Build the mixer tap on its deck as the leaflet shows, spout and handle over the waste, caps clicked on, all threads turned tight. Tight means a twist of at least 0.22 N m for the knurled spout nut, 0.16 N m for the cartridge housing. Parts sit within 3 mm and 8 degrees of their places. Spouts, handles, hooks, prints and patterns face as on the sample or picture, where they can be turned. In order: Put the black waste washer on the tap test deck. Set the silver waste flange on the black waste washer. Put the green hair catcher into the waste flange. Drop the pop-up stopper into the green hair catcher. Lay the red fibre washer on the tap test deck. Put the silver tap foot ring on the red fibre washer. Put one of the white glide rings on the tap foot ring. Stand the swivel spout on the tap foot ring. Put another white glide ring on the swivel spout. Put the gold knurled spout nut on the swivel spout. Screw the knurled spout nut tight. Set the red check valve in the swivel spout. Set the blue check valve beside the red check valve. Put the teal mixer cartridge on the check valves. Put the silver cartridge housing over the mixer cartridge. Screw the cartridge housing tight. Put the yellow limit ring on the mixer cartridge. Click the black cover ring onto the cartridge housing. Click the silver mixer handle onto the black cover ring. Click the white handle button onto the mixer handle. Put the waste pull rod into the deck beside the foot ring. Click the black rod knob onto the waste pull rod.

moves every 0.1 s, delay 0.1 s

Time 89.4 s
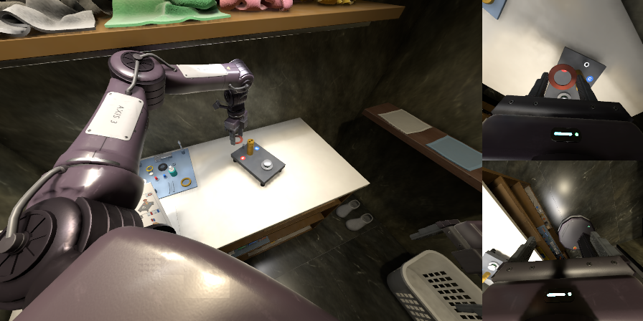C550 R602601261500600500503500400110e619523189 L497626388500600500552500585056e447537334

L529500512501516500500
L526501511500515499500
L520504508500511499500
L513505505501507500500
L505506501
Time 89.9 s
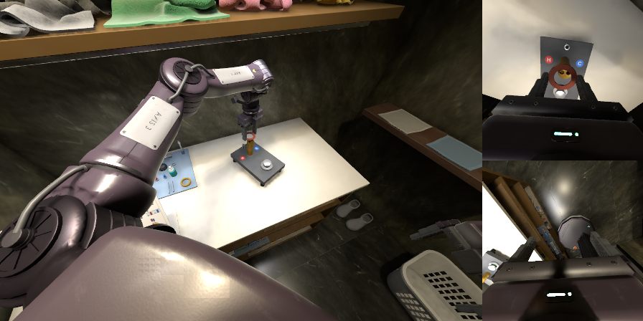C550 R602601261500600500503500400110e619523189 L511628395500600500573500568056e470542333

L500506499500501500500
hold
hold
hold
hold
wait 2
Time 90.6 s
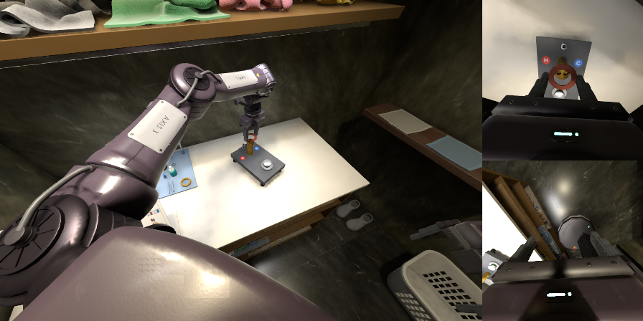C550 R602601261500600500503500400110e619523189 L512630395500600500574500567056e471543333

L497500497
L496500497
hold
hold
hold
L499505498
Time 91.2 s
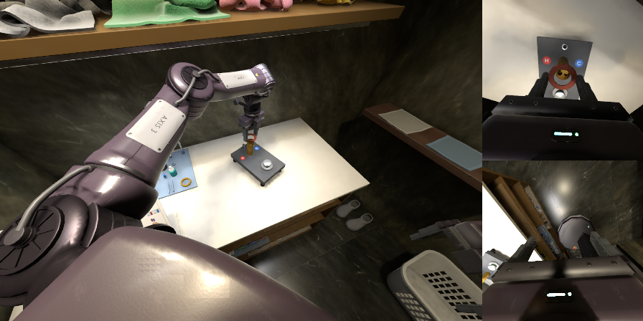C550 R602601261500600500503500400110e619523189 L511630395500600500574500567056e470543333

L499511498
L499512498
L498510498
L498508498
L498505498
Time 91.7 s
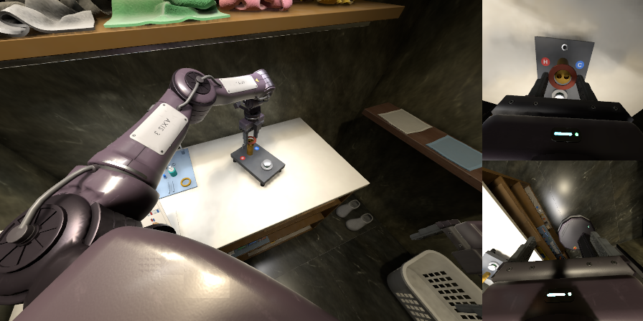C550 R602601261500600500503500400110e619523189 L511635395500600500574500567056e471546333

L498502498
hold
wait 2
L499500497
L499501497
L498502498
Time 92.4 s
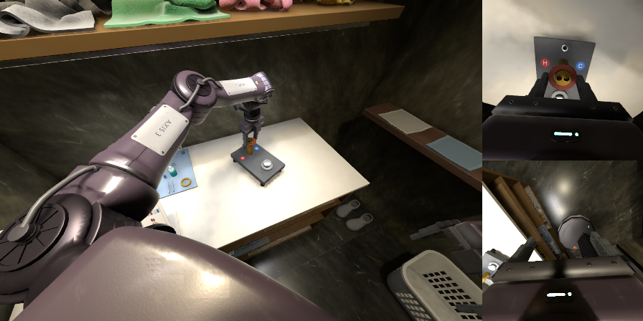C550 R602601261500600500503500400110e619523189 L511636394500600500574500567056e471546333

hold
hold
hold
L498510498
L498521498
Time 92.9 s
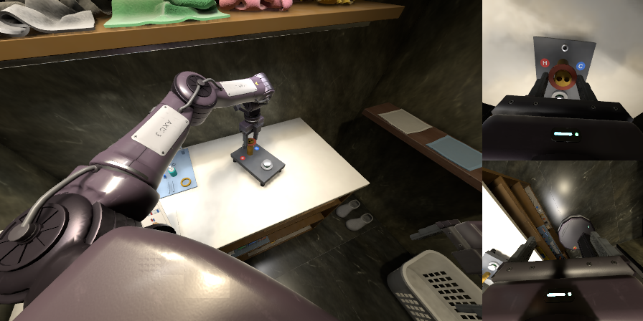C550 R602601261500600500503500400110e619523189 L511639395500600500574500567056e472548333

L498527498
L497528498
L498525498
L498521497
L498515498
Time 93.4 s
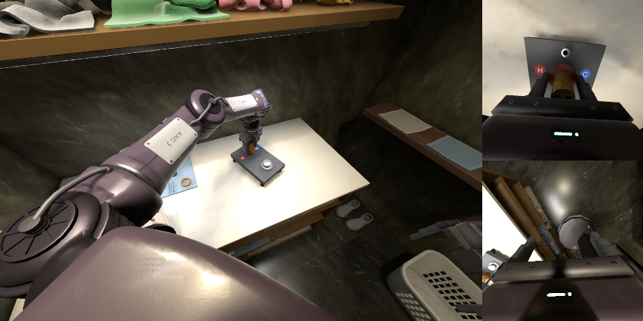C550 R602601261500600500503500400110e619523189 L511653395500600500574500567056e476558331

L498509498
L498506497
L498503498500500499511
L498501498
hold
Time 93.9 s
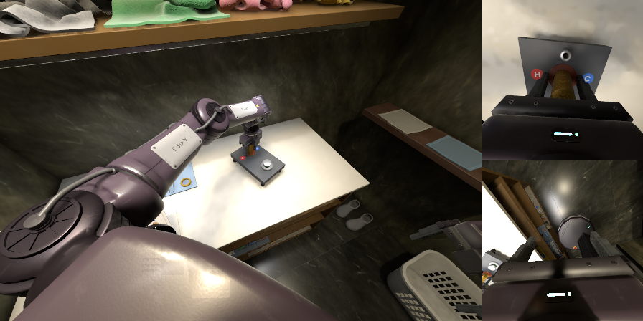C550 R602601261500600500503500400110e619523189 L511656395500600500574500567058e477561331

hold
hold
hold
L498485497
L498471497
L497461498
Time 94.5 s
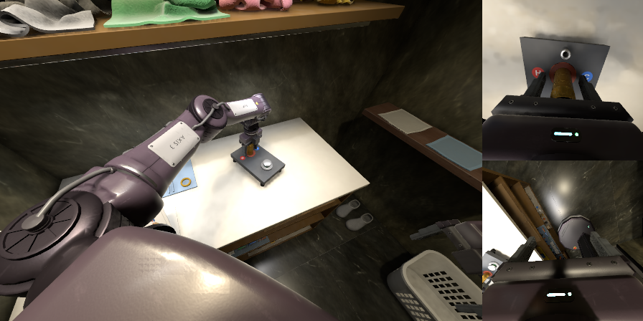C550 R602601261500600500503500400110e619523189 L511650395500600500574500567067e474556332

L496458497
L495458497500501500500
L490464496500502500496e488474501
L477477493500504500500
L462488491500506500500
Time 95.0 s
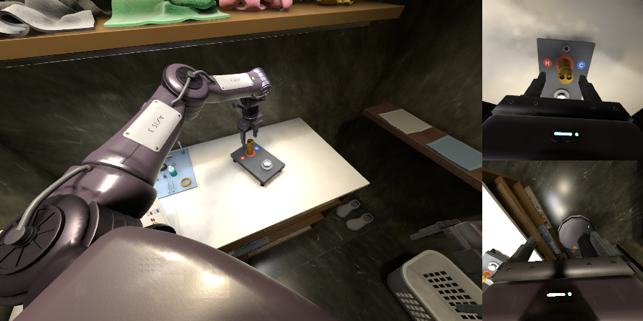C550 R602601261500600500503500400110e618523189 L506631393500600501576499565067e463541334

L451495489499508500500
L447499488499509500500
L446503488500510500500
L447506488500510500500
L447507488500509500500
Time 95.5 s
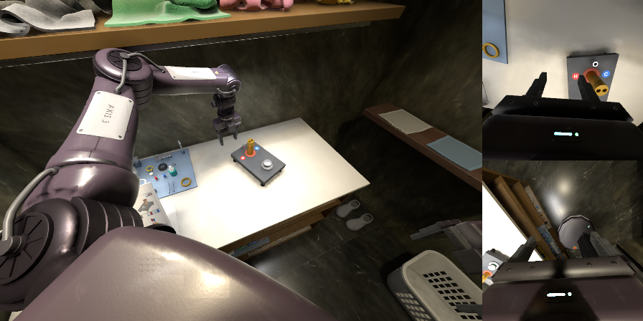C550 R602601261500600500503500400110e619523189 L480631388500600500586499551063e435536332

L447507488500509500500e460507489
L447507488500509500500
L447508488500509500500
L447508489500508501500e466513483
L448507488500508501500
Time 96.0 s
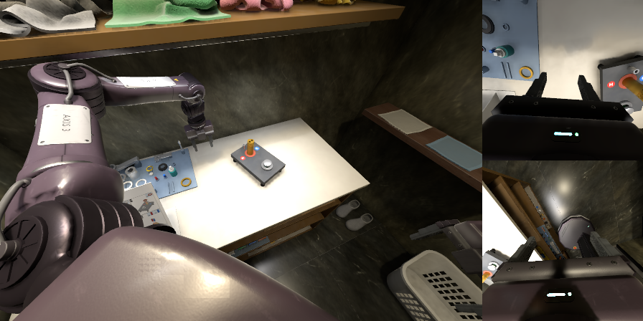C550 R602601261500600500503500400110e619523189 L451636382500600501593499536063e412541323

L448507488499509500500
L448507488500509500500
L448507489500509500500
L448508488500509500500
L448507488500509500500e480514480
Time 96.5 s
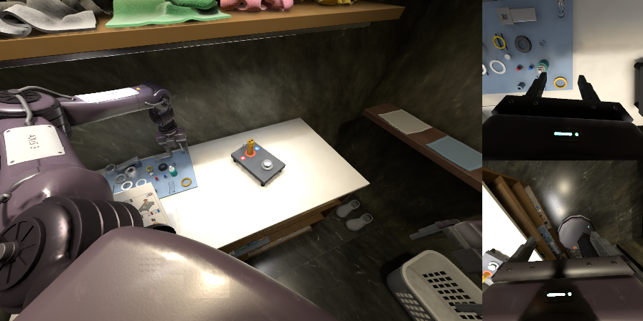C550 R602601261500600500503500400110e619523190 L422641376501600500598499519063e397547311

L447507488500509501500
L448507488500509501500
L449507488500509500500
L448507488500509500500
L448507488501509500500
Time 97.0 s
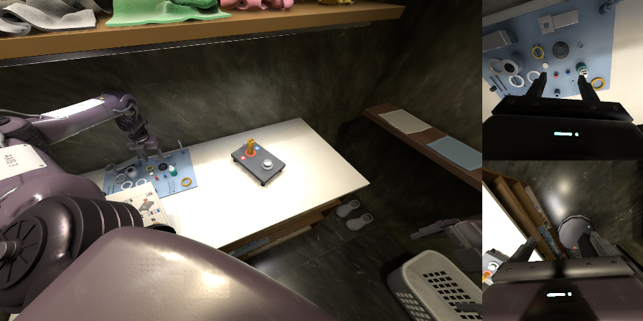C550 R603601261500600500503500400110e620523190 L396644371501600500600499504063e390552302

L448507488501509501500
L448507488500509501500
L449506489500509500500
L449506489500509500500
L452506489500509501500
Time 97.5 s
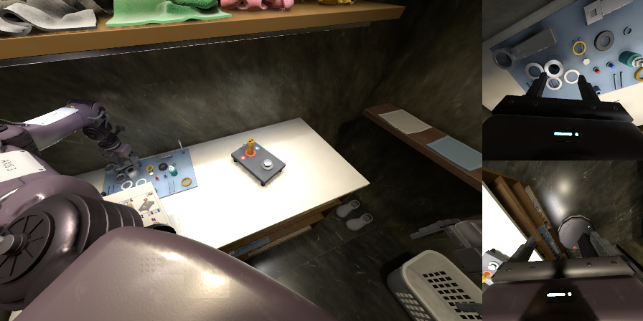C550 R603601261500600500503500400110e620523190 L365649364501600500599499485063e389554300

L457506489500508501500
L468506492501506500500
L480506495501504500500e509507511
L491507497e507508507
L497508497
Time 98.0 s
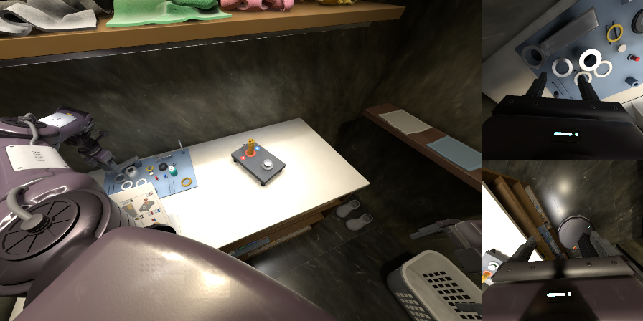C550 R603601261500600500503500400110e620523190 L349654361501600500597499476063e394556306

L500504498
hold
hold
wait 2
L501498499
L502498499
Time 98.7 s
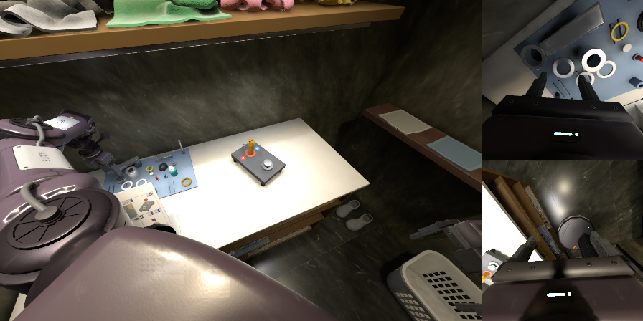C550 R603601261500600500503500400110e620523190 L349655361501600500597499476063e394556306

L503498499
hold
hold
L500509498
L500519498
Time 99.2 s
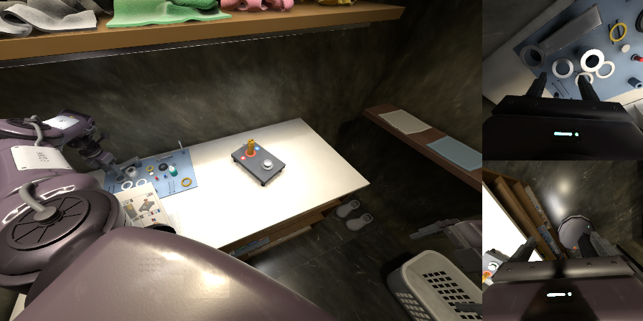C550 R603601261500600500503500400110e620523190 L350655361501600500597499476063e393556306

L501523499500500501500
L501522499
L501517498
L500511498
L500507499
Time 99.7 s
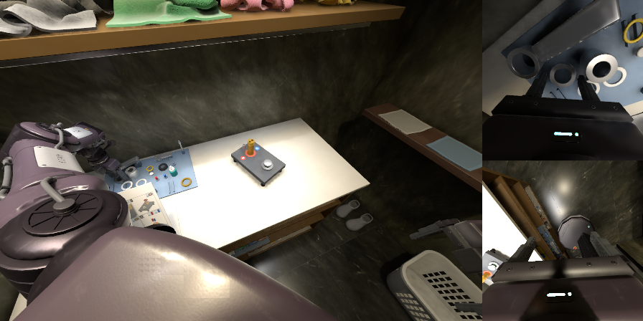C550 R603601261500600500503500400110e620523190 L350666361500600500597500476063e396561308

L501504499
L501503499500500500460
L501503499500500500460
L501503499500500500460
hold
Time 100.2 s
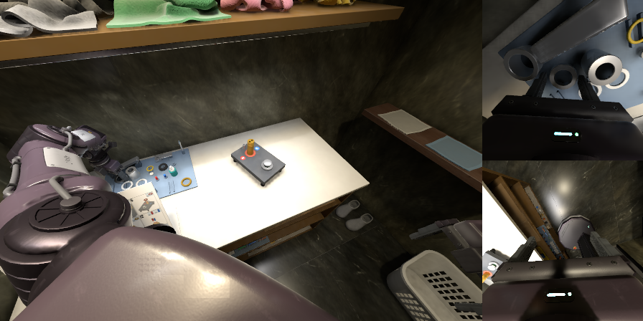C550 R603601261500600500503500400110e619523190 L349668361501600500597499476062e397563309

L499502500500500502460
L499502500500501501490
L499502500501501501490
L499502499501500501490
hold
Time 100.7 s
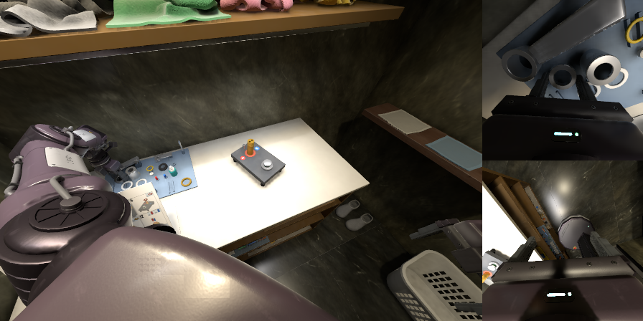C550 R603601261500600500503500400110e619523190 L350668361501600500597499476054e397563309

hold
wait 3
L500500499500500500500
hold
hold
hold
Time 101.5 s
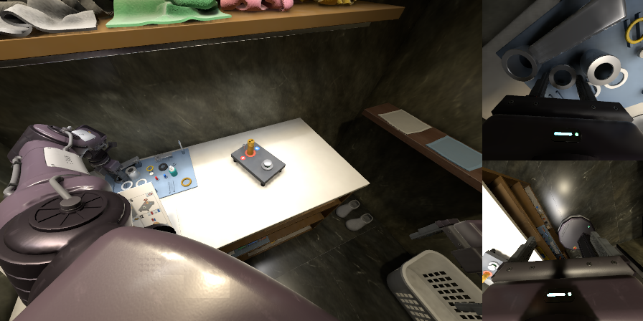C550 R603601261500600500503500400110e620523190 L350668361502600499597498476054e397563309

L501499499500500500500
hold
hold
hold
L500499498500500500510
L500499498500500500508
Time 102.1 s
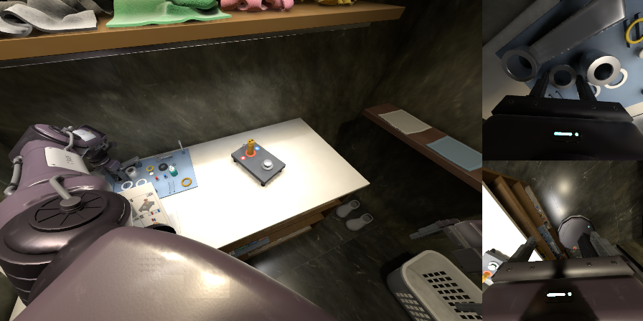C550 R603601261500600500503500400110e620523190 L350668361502600499597497476054e397563309

hold
hold
hold
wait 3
L500487499501500503500
L499474500
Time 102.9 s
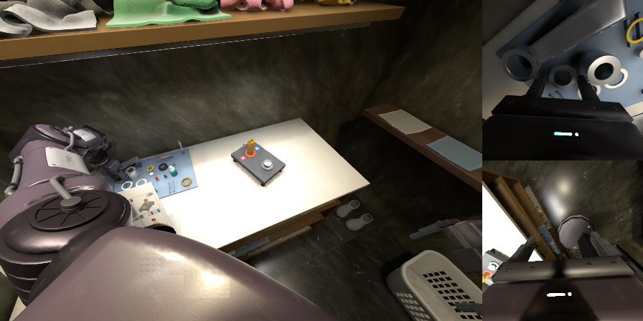C550 R603601261500600500503500400110e620523190 L350668361502600499597498476062e396561308

L499466499501499501500
L501467498501498500500
L501477498500494500500
L501488498500490500500
L501496499500486500500
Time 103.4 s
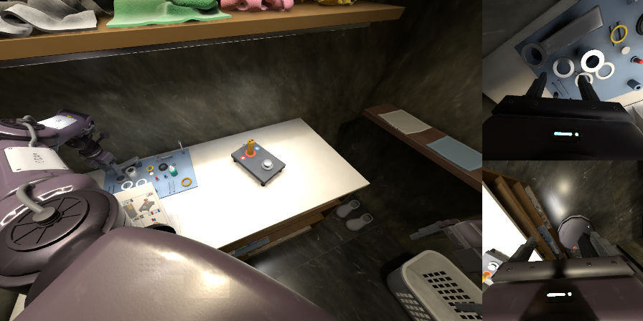C550 R603601261500600500503500400110e620523190 L350653361499600500598501482062e392555305

L500498499500483500500
L501499499500482500500
L500499498500482500500
L501499498500482500500
L501498499500482500500
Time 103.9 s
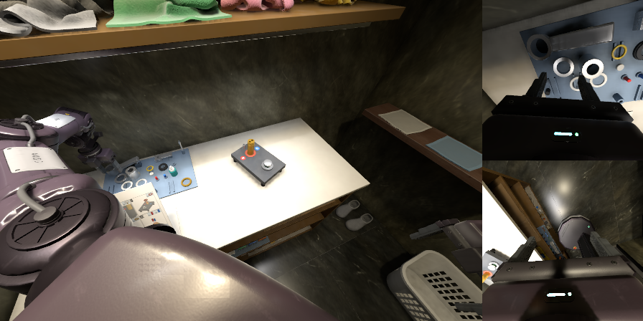C550 R603601261500600500503500400110e620523190 L350653361500600500599500515062e393556305

L501499498500482500500
L501499498500482500500
L500499499500482500500
L500499499500482501500
L501499498500482501500
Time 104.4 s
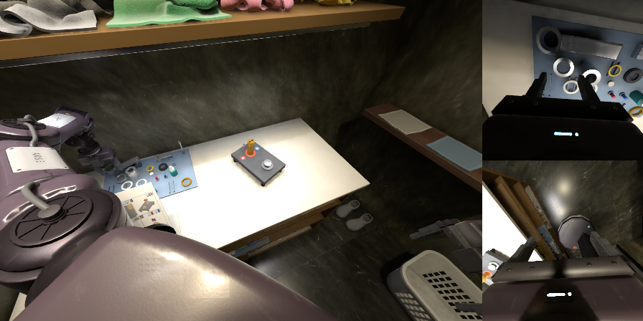C550 R603601261500600500503500400110e620523190 L350653361500600499588501548062e393556305

L501498498500482500500
L501498498500482500500
L501499499501482500500
L501499499501483500500
L500499498500483500500
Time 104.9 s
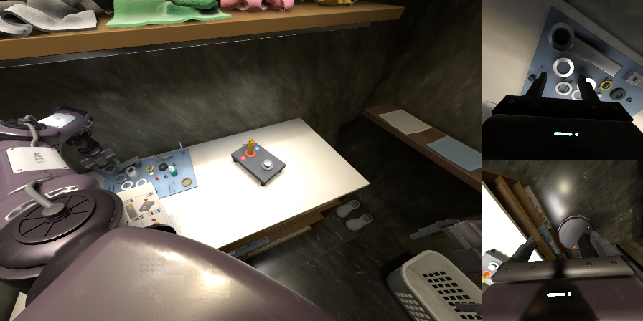C550 R603601261500600500503500400110e620523190 L350653361499600500566501575062e393556305

L500499498500482500500
L501499499500482500500
L501498499500482500500
L501499499500482500500
L501499498500483500500
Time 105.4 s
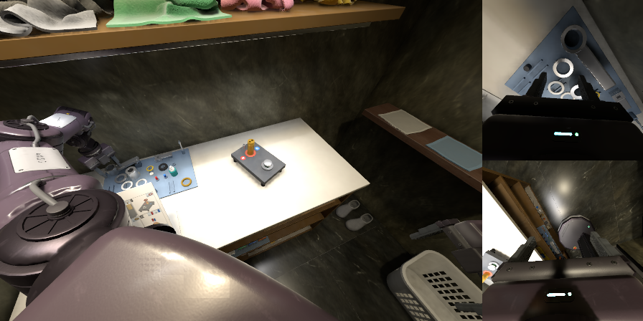C550 R603601261500600500503500400110e620523190 L350653361500600499537501593062e394557306

L501499498500485500500
L500501498500489500500
L500504498500493500500
L501506498
L501506498500499500500
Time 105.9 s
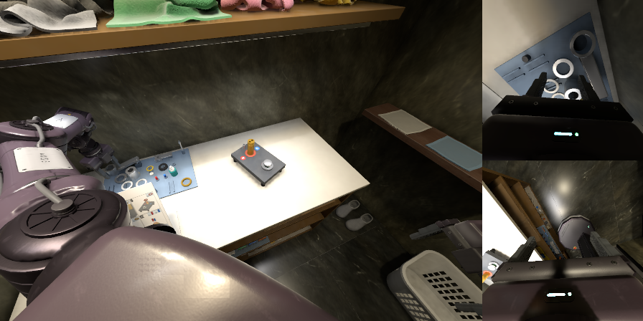C550 R603601261500600500503500400110e620523190 L350655361500600499516501599062e394558307

hold
hold
hold
L501508499
L501518500501500501500e503505504
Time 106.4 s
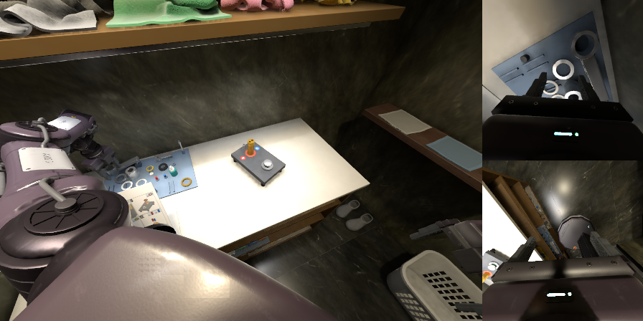C550 R603601261500600500503500400110e620523190 L350656361500600499516501599062e395560307

L502522500
L502520499
L501515498
L500510498
L500506499
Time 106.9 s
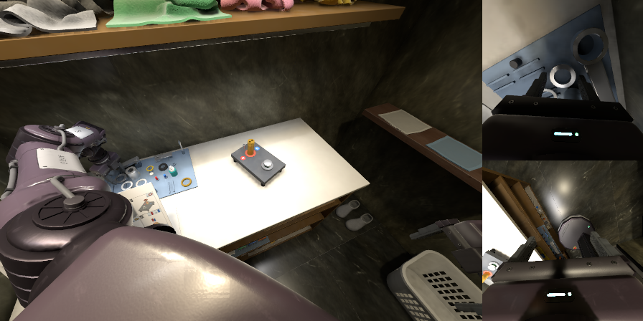C550 R603601261500600500503500400110e620523190 L350667361499600499516501599062e397563309

L500503499
L501501498
hold
hold
L501499499500500500460
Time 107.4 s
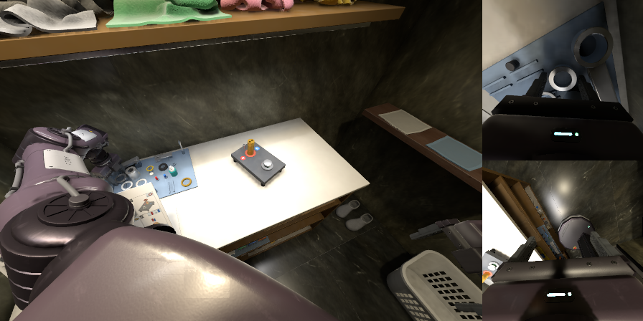C550 R603601261500600500503500400110e620523190 L350669361499600499516501599062e397564309

L501499499500500500460
L501499499500500500460
hold
L500498498501500500490
L500498498501500500490
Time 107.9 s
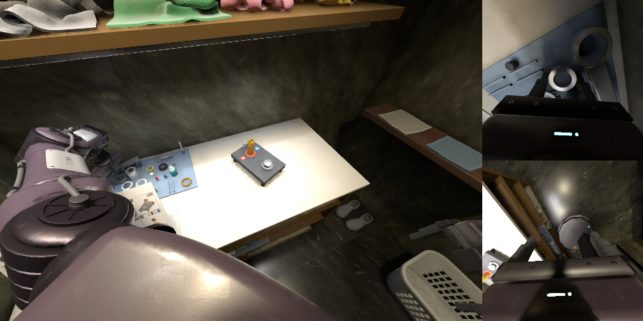C550 R603601261500600500503500400110e620523190 L350669361499600500516500599055e397564309

L500499498500500500490
hold
hold
hold
hold
L501485499
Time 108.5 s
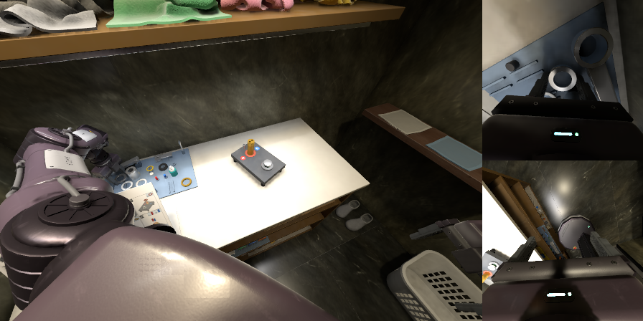C550 R603601261500600500503500400110e620523190 L350669361499600499516501599055e398565309

L501471500
L504462499
L511461499500501499500
L525468502500503499500
L539478505500505500500
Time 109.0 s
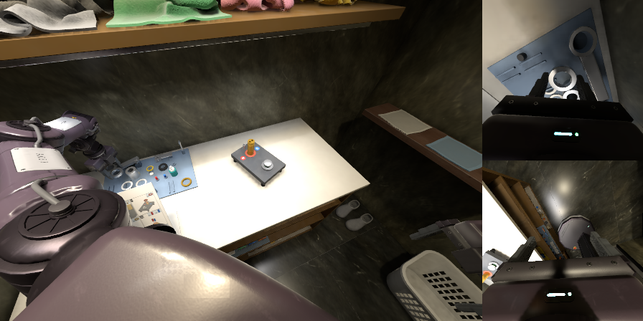C550 R603601261500600500503500400110e620523190 L353653362500600500517500599055e391555302

L547485508500507500500
L551489509500507500500
L553491510500506500500
L553491510500507500500
L553491509500507499500
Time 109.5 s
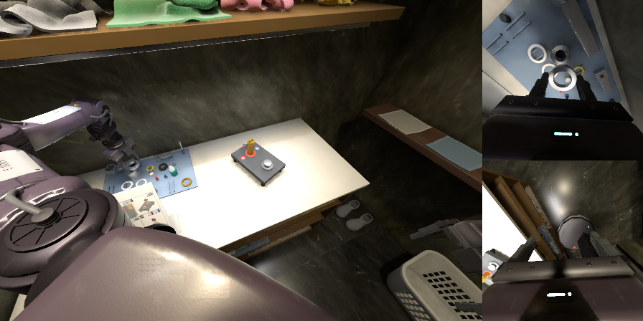C550 R603601261500600500503500400110e620523190 L380646367499600500529500596055e388552298

L552491509500507499500
L552491509500507500500
L552491509500507500500
L553491509500506499500
L552491510500506499500
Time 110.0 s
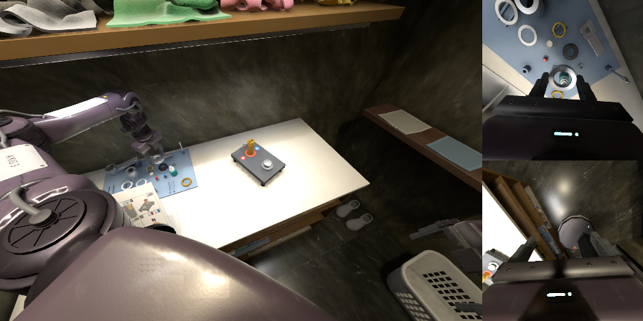C550 R603601261500600500503500400110e620523190 L405642373499600500540500591055e391553303

L552490509500507500500
Re500499501 L553490509500507500500e522498525
L553490509500507500500e525497527
L552490510500507500500e527493526
L552492509500507500500e531488525
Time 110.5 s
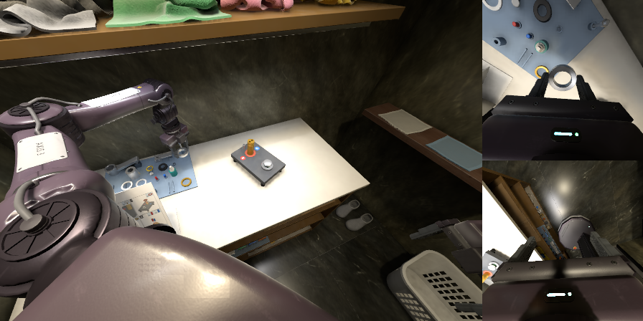C550 R603601261500600500503500400110e619523190 L437637379500600500553500585055e404552318

L552490509500507500500e535485525
L552490509500507500500e537482523
L552491509500507499500e543480522
L551490510501506499500
L551490509501506500500
